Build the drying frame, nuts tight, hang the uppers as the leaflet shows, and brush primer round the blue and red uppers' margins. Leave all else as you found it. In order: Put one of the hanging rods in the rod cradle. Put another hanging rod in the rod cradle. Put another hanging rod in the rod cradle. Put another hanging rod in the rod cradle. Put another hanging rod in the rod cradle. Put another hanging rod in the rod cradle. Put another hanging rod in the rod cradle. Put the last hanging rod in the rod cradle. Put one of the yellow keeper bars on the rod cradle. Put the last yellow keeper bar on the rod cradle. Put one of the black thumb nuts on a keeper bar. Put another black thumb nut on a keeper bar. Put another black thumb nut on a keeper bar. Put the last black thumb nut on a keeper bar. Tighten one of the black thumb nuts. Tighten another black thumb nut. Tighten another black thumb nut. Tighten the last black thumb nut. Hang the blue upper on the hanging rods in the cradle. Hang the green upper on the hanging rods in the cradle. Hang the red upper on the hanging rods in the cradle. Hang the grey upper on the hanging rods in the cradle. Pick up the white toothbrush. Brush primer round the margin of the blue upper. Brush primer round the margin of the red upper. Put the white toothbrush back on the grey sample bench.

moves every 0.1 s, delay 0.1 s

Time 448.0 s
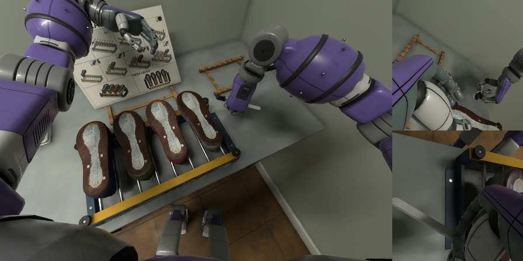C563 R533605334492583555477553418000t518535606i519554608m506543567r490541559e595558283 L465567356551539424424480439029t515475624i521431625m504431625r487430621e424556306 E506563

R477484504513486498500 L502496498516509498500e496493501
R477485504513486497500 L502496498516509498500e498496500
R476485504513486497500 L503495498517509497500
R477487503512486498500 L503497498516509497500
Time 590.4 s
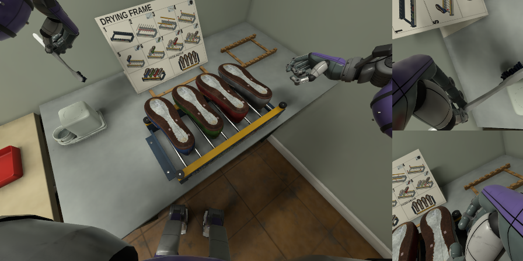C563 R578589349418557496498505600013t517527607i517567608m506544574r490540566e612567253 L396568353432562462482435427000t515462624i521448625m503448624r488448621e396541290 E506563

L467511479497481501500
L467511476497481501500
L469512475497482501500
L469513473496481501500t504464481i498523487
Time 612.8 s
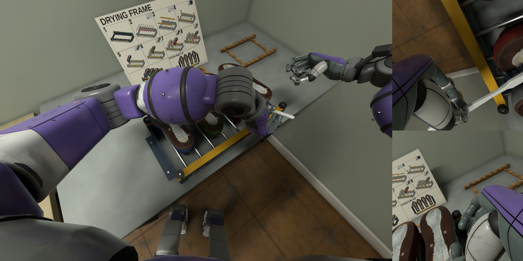C563 R578589349418557496498505600013t517527607i517567608m506544574r490540566e612567253 L557590312581527552495414552000t514463624i520448625m504447625r487447622e448571304 E506563

L497497485499502500500
L498484489t505464481i499521489m500509495r502508496
L500472494e508491507
L501477498e508492505
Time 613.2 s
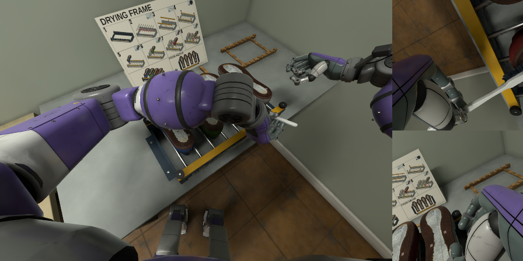C563 R578589349418557496498505600013t517527607i517567608m506544574r490540566e612567253 L556587306583527550496415552000t515462624i520448625m504448625r487448621e448570304 E506563

L501491499500500500500i499523488m501507496r500503499
hold
L500500501
R498500500 L499499500
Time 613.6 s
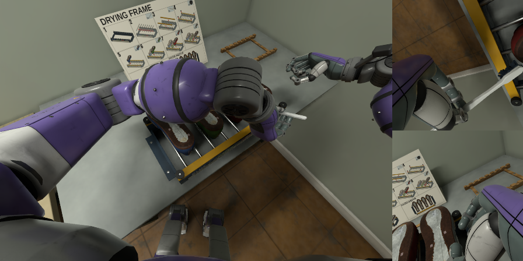C563 R578589349418557496498505600013t517527607i517567608m506544574r490540566e612567253 L556581306582527550496415552000t515462624i521447625m504448624r487450620e450568305 E506563

R490500501 L495494498
R479500502 L491490495
R468500503 L489488493
R462500504 L489489493
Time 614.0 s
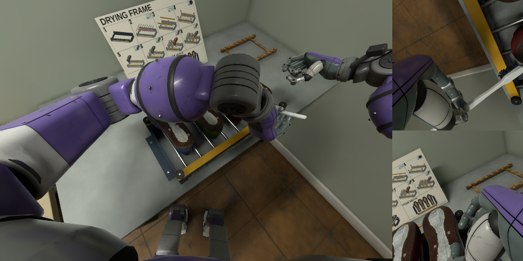C563 R574589350418557496498506600013t517527607i517567608m506544574r490540566e611568253 L554579305583527550496415552000t515462624i521447625m504448624r487450621e449567306 E506563

R465500504 L493493496
R473499503
R485500501
R496500500
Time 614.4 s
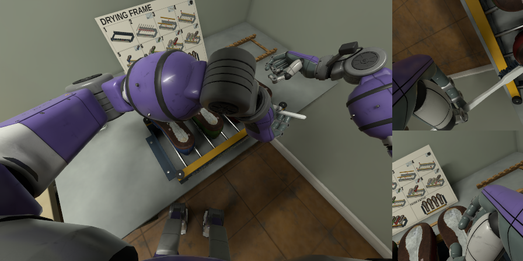C563 R560589351418557495498506600013t517527607i517567608m506544574r490540566e609570255 L551576303582527550496415552000t515462624i521447625m504448624r487450621e447566307 E506563

hold
hold
hold
B501498501
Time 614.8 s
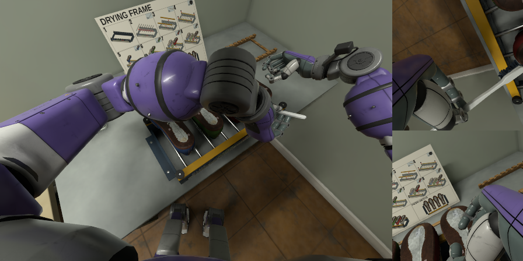C563 R558589351418557496498505600013t517527607i517567608m506544574r490540566e608570256 L551576303582527550496415552000t515462624i521447625m504448624r487450621e447566307 E506563

B503494502
B506490503
B508486504
B510482505
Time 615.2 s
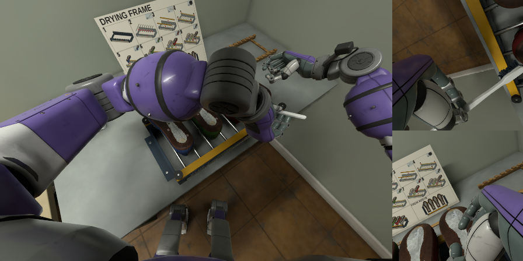C563 R559588351418558496499505600013t517527607i517567608m506544574r490540566e609570256 L551576303583527550496415552000t515462624i521447625m504448624r487450621e448566307 E506563

B512479506
B514475507
B515473508
B517469509
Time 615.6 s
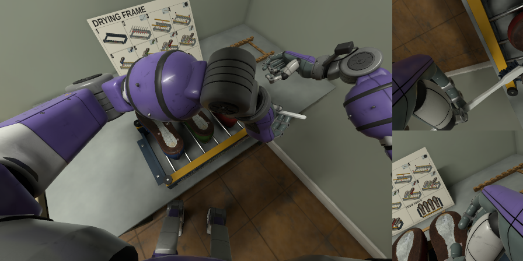C563 R559589351418557496499505600013t517527607i517567608m506544574r490540566e609570256 L551576303583527550496415552000t515462624i521447625m504448624r487450621e447566307 E506563

B518467509
B519466510
B520464510
B521462511
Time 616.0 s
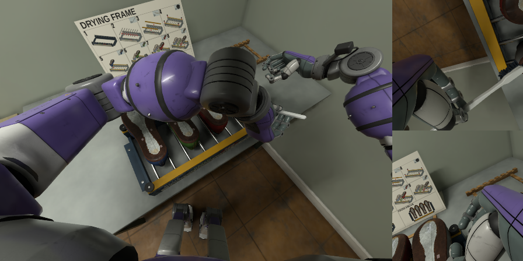C563 R558589351418557496498505600013t517527607i517567608m506544574r490540566e608570256 L551576303582527550496415552000t515462624i521447625m504448624r487450621e447566307 E506563

B522462511
B522462511
B521462511
B521462511
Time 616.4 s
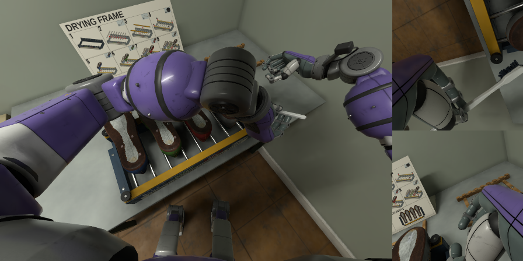C563 R558589351418557496498505600013t517527607i517567608m506544574r490540566e608570255 L551576303582527550496415552000t515462624i521447625m504448624r487450621e447566306 E506563

B521464511
B520466510
B519466510
B517469509
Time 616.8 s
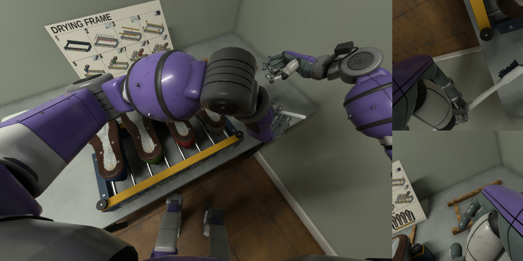C563 R558589351418557496498505600013t517527607i517567608m506544574r490540566e608570256 L551576303582527550496415552000t515462624i521447625m504448624r487450621e447566307 E506563

Lt503465481i498523487 B516471508
B514474507
B512478506
B511482506
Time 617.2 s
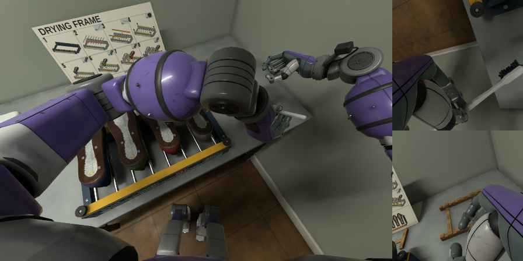C563 R558589351418557496498505600013t517527607i517567608m506544574r490540566e608570255 L551576303582527550496415552000t515462624i521447625m504448625r487449621e447566306 E506563

B509485505
B506488503
B504493502
hold
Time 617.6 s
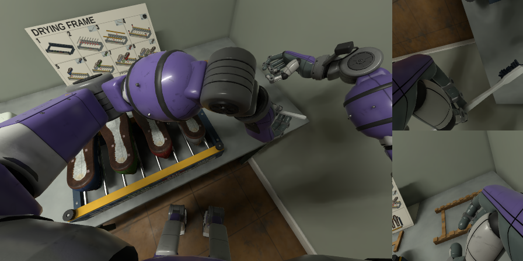C563 R558589351418557496498506600013t517527607i517567608m506544574r490540566e608570255 L551576303582527550496415552000t515462624i521447625m504448625r487449621e447566306 E506563

hold
hold
hold
hold
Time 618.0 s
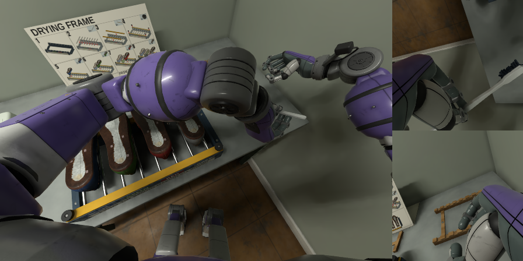C563 R559589351418557496498505600013t517527607i517567608m506544574r490540566e609570256 L551576303583527550496415552000t515462624i521447625m504448625r487449621e447566307 E506563

hold
hold
R492497502503501504500 L491497513499498495500
R483493503507502509500 L482493527498496489500
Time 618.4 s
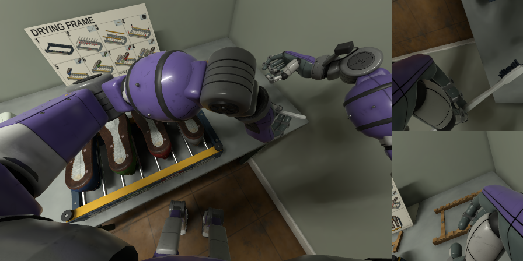C563 R558589351418557496498505600013t517527607i517567608m506544574r490540566e608570256 L551576303583527550496415552000t515462624i521447625m504448625r487449621e447566307 E506563

R475491505509503513500 L475491538498495484500
R473490506510503514500 L472489543498494482500
R472490506511503515500 L471489545498493481500
R473489506511503515500 L472488544498493481500
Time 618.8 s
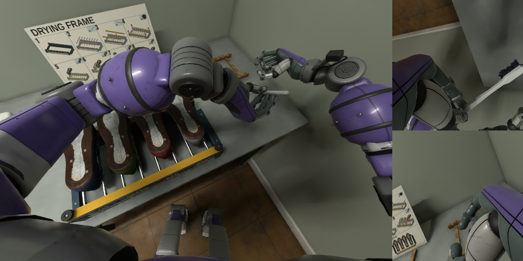C563 R549585353410543505502493600013t517527607i517567608m506544574r490540566e604577254 L542572317583512555475420554000t515462624i521447625m504448625r487449621e430568301 E506563

R473490506510503515500 L472489542498493482500
R472490506510503515500 L472490541498492482500
R472491506510504514500 L473491537499491483500
R472491506511504514500 L473490534500490483500e484507482
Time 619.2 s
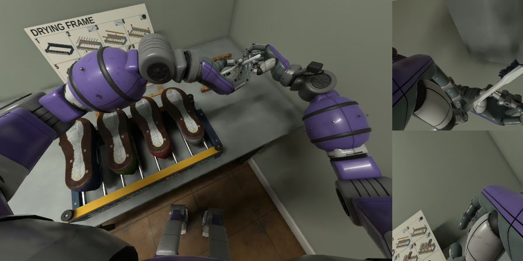C563 R537579356403521514509479597013t517527607i517567608m506544574r490540566e592588254 L530566336577492564449432553000t515462624i521447625m504448625r487449621e415569294 E506563

R472491506511503515500 L473491529500489484500
R472491506510503515500 L474493524500488485500
R471490507510503515500 L476494520501487485500
R472490507510503514500 L478494518501486486500
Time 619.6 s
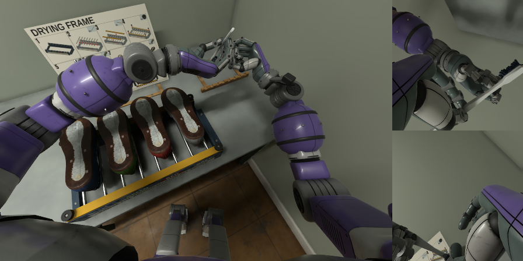C563 R525574359402497520520467592013t517527607i517567608m506544574r490540566e572597255 L517562350562476575427447543000t515462624i521447625m504448625r487449621e409572286 E506563

R474492506509503513500 L480495515501487488500
R479493504508503510500 L483496512501489490500
R487496502505502506500 L490498507501494494500
R496498501 L496500503500498498500
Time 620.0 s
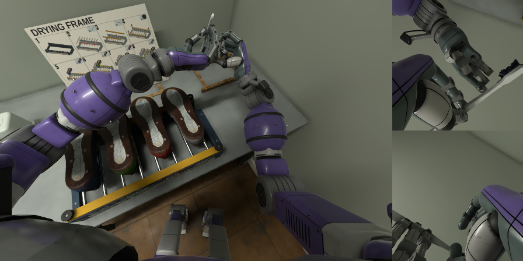C563 R514570362406476523531460586013t517527607i517567608m506544574r490540566e551600258 L508559357542465584412461528000t515462624i521447625m504448625r487449621e410580279 E506563

L500500501500499499500
L501500500
hold
R498500501
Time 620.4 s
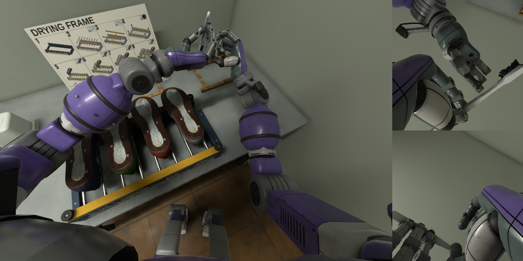C563 R513569362406474523532459585013t517527607i517567608m506544574r490540566e549600258 L507559358539464585410464526000t515462624i521447625m504448625r487449621e410581277 E506563

R491498503500499499500
R482496505501499499500e500497507
R479494506e501497508
R481495505e501497506 Lt502465481i497524487m501508496
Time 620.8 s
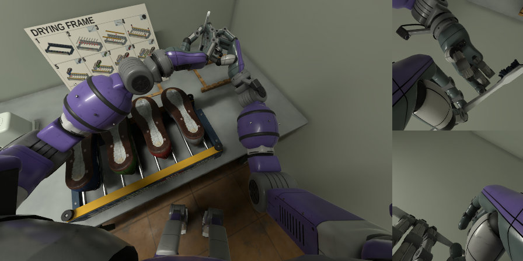C563 R509568364406475522531458585013t517527607i517567608m506544574r490540566e549599260 L507559358539464585410464526000t515462624i521447625m504448625r487449621e411581277 E506563

R488497503
hold
hold
hold
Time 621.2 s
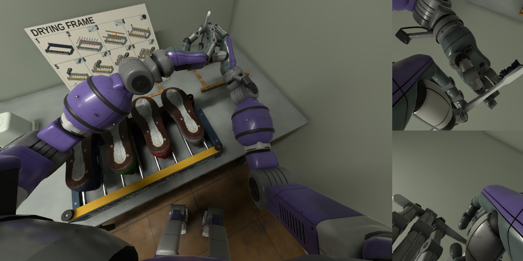C563 R504567365406475522531458585013t517527607i517567608m506544574r490540566e549599262 L507559357539464585410464526000t515462624i522448625m504448625r487449621e411581277 E506563

Rt500503500i500497500
Rt500505500i500495500
hold
Ri501495500
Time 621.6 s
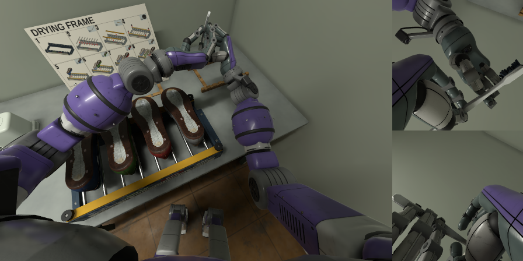C563 R504567365406475522531458585009t517530607i518564608m506544574r490540566e549599262 L507559357539464585410464526000t515462624i522448625m504448625r487449621e411581277 E506563

Ri501495500
Rt501501500i501495500
Rt500502500i500495500
Rt500503500i500495500
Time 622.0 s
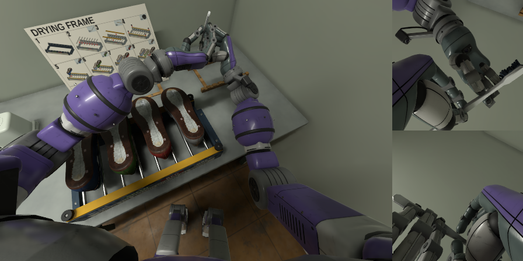C563 R504567365406475522531458585003t517533607i519558608m506544574r490540566e549599262 L507559358539464585410464526000t515462624i522448625m504448625r487449621e411581277 E506563

Rt500504500i501495500
Ri501495500
Rt500500499i500498499
Rt500502498i500497497m500500497r500500498
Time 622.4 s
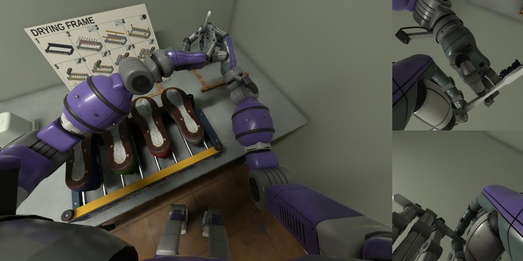C563 R504567365406475522531458585000t517535607i519554609m506544574r490540566e549599262 L507559358539464585410464526000t515462624i522448625m504448625r487449621e411581277 E506563

Rr500500497
Rt501504498i501496498m500500497 L500500500
Rm500500497r500500497
Rm500500497r500500497
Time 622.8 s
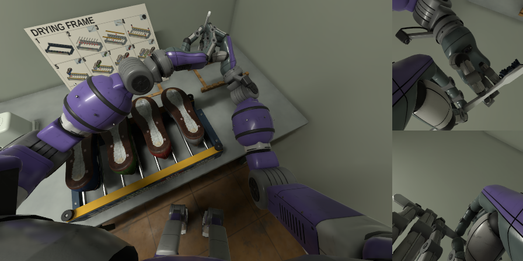C563 R504567365406475522531458585000t517535606i519554608m507544571r490540564e549599262 L507559357539464585410464526000t515462624i522448625m504448625r487449621e411581277 E506563

Rm500500497
Rm500500497r500501498
hold
Lt501473488i498518491m501507497
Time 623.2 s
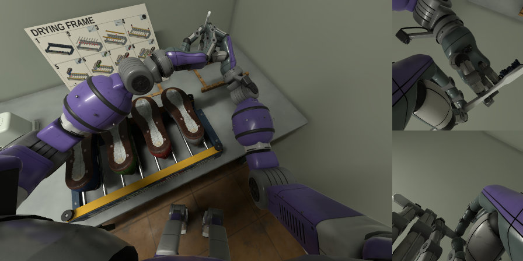C563 R504567365406475522531458585000t518535606i519554608m507544568r490541561e549599262 L507559357539464585410464526000t515462624i522448625m504448625r487449621e411581277 E506563

Lt500490497i499506498m500502499r500501500
Lt500501500i501500500m500499500r500499500
Lt500501500i501499500r500498500
Lt500501500i501498500m500498500r500498500
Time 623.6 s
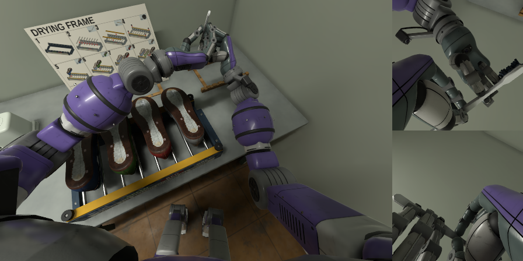C563 R504567365406475522531458585000t518535606i519554608m507544567r490541560e549599262 L507559357539464585410464526001t515464624i521447625m504447625r487448621e411581277 E506563

Lt500501500i500498500m500497500r500497500
Lt500505500i500494500m500493500r500493500
Lt500511500i500488500m500488500r501492499
Li499487500m500487500r500487500
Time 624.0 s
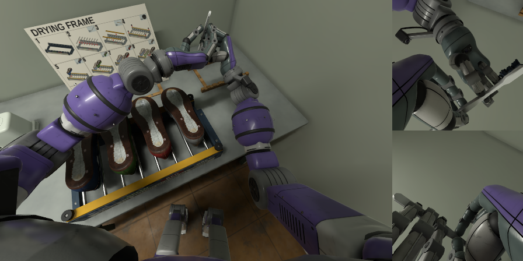C563 R504567365406475522531458585000t518535606i519554608m507544567r490541560e549599262 L507559357539464585410464526007t515466624i522443625m504443625r487445621e411581277 E506563

Lm500491500r500489501
Lr500492501
Li500499500
hold
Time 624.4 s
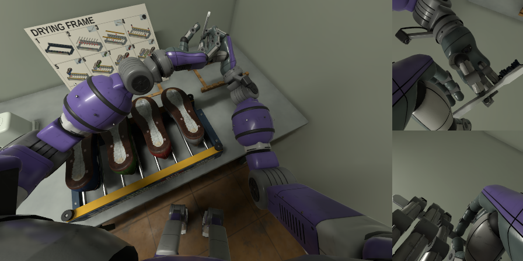C563 R504567365406475522531458585000t518535606i519554608m507544567r490541560e549599262 L507559357539464585410464526029t515475624i521431626m504431625r487431622e410581277 E506563

hold
L499501498
L494505488
L489510479498500500500
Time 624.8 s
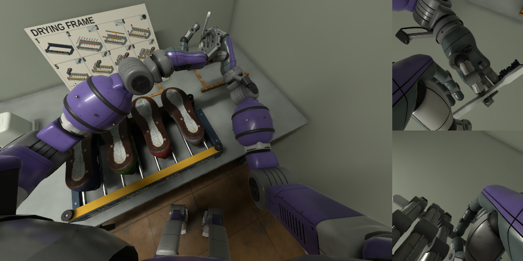C563 R504567365406475522531458585000t518535606i519554608m507544567r490541560e549599262 L507559357539464585410464526030t515476624i521431626m504431625r487430622e410581277 E506563

L482515479493499499500
R500500499500500499500 L478517487488497498500
R505505497503497496500 L477516497485496497500e492504480
R510510495507494492500 L479515503483496496500e495502487
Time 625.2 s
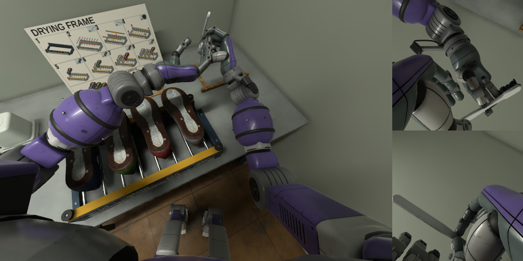C563 R504567365406476522531458585000t518535606i519554608m507544567r490541560e549599262 L500565350537472589409467527030t515476624i521431626m504431625r488430622e405583267 E506563

R513513493509493489500 L480514507482496496500e496500492
R513514492510491487500 L480514508482496497500e495498494
R513515491511491486500 L480513507483496497500e494496496
R514515491511491486500 L479513507482496496500e494495498
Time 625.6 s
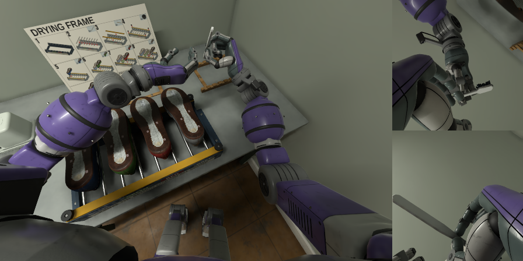C563 R509573361401488510515444582000t518535606i519554608m507544567r490541560e556597265 L490572352531495595407479529030t515476624i521431626m504431625r488430622e402582263 E506563

R514516492510491487500 L480514508482496496500
R513515492510490487500 L480513508483496497500
R513514491511490487500 L480513508483496497500
R514514491511491486500 L479513508482496497500
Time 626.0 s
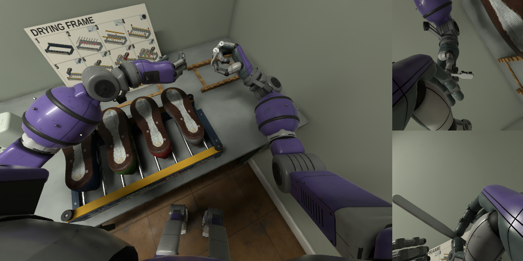C563 R514580357400508496492431572000t518535606i519554608m507544567r490541560e564592271 L481579355525518595404492527030t515476624i521431626m504431625r488430622e399580263 E506563

R513515491510491486500 L480514508482496497500
R513515490511491486500 L480514508483496497500
R512515491511491487500 L482512508485497497500
R512515491510490487500 L485509506487497497500
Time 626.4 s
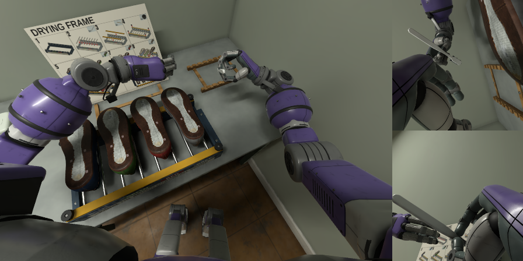C563 R520587352405529486468425557000t518535606i519554608m507544567r490541560e570586276 L472586358521542588403503522030t515476624i521431626m504431625r488430622e397576264 E506563

R512514491510490487500 L491505504
R512514492511490487500
R512515492511489487500 L500500500500500500500
R512515492510489487500
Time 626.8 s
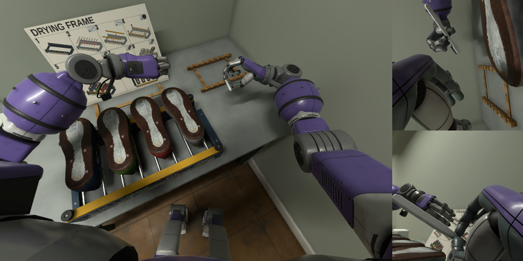C563 R526594348415549479447425540000t518535606i519554608m507544567r490541560e574581280 L468589360520551583402508519030t515476624i521431626m504431625r488430622e396575265 E506563

R511515492510489488500t500503499i500495497r500500499
R511515492510489488500
R510514493511488488500
R510514493511488488500
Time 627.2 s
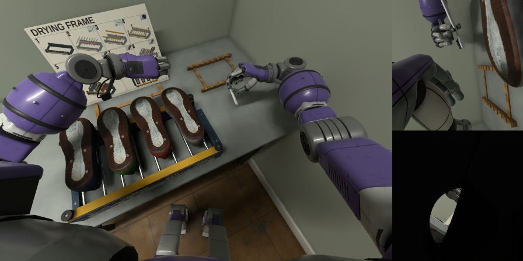C563 R531602345430567475429432518000t518535606i519553608m507544567r490541559e576575285 L468589360520551583402508519030t515476624i521431626m504431625r488430622e396575265 E506563

R510514493510488489500
R510515493509487489500
R509515494509487489500
R509514494510487489500
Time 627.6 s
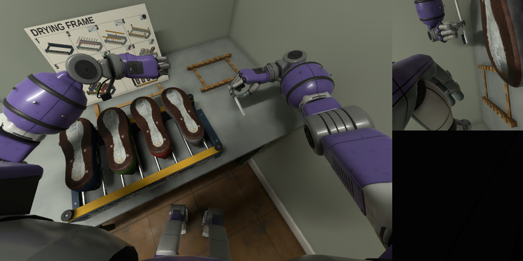C563 R537609342447581475417444495000t518535606i519553608m507544567r490541559e576571288 L468589360520551583402508519030t515476624i521431626m504431625r488430622e396575265 E506563

R510514494510487489500
R510514493509487489500
R509515493509487489500
R509515493510487489500
